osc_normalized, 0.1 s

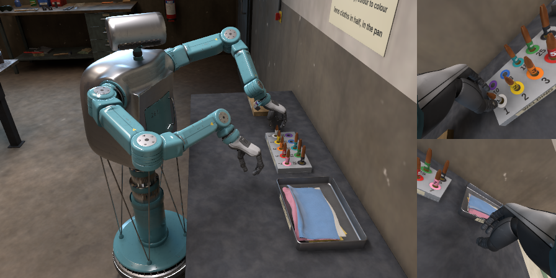R 571 -115 122, 7 0 -100, 100 0 7, 20, tips 15 29 124, 21 64 125, 4 64 125. L 574 305 81, 4 4 -100, -91 -42 -5, 16, tips 16 -25 125, 15 -68 126, 7 -43 74. Base. Camera 825 -1049 846, -35 78 -52, 92 39 -3

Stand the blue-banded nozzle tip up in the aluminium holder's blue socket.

[0.000, 0.000, 0.000, 0.000, 0.000, 0.000, 0.57, 0.000, 0.000, 0.000, 0.000, 0.000, 0.000, 0.000, 0.000, 0.000, -0.008, 0.009, 0.059, 0.000, 0.000, 0.000, 0.67, 0.000, 0.000, 0.000, 0.000, 0.000, 0.000, 0.000, 0.000, 0.000, 0.000, 0.000, 0.000]
